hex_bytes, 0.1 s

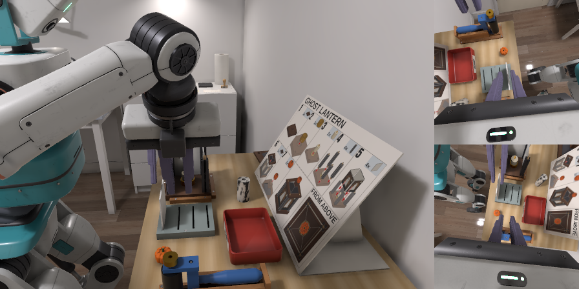R -67 265 435, -4 92 39, 100 0 10, 18. L -131 336 581, 4 91 -41, -99 0 -10, 22. Camera 469, 0 40 92, 100 0 0

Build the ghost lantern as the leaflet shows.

800800800800800800DB67C280C89C7EE82581AD38
